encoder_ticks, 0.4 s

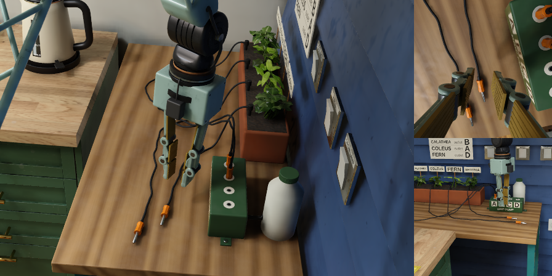R joints 31 32 120 4 31 -8, 569 -313 97, -3 6 -100, -45 -89 -4, 32. Torso joints 153. Camera -330 -349 843, 81 -2 -59, 3 -100 7
2405,2410,3416,2098,2402,1952,32,153

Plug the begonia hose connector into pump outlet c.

2362,2481,3322,2011,2575,1936,32,153
